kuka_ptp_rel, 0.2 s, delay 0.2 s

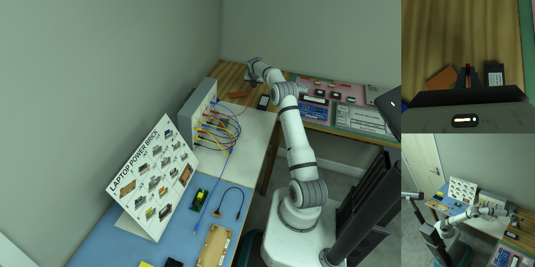R joints 60 53 53 -18 49 37, 415 -727 81, 2 -50 -87, -100 -3 0, 10. Torso joints 411. Base. Camera 225 673 965, 27 -68 -68, -94 -35 -1

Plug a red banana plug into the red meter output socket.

PTP_REL {A1 -0.66, A2 -6.63, A3 5.92, A4 6.10, A5 -0.58, A6 -12.08}
GRIP(0.0)
